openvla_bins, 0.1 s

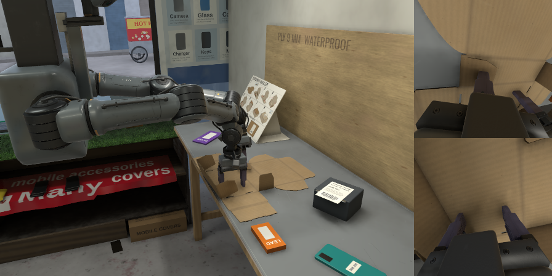R 97 179 1211, 3 93 38, 97 -12 22, 75. L 156 114 1350, 14 99 5, 30 1 -95, 0. Base. Camera 637, -3 -93 -37

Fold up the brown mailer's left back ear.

128 128 128 128 128 128 205 128 127 127 128 128 128 0 128 128 128
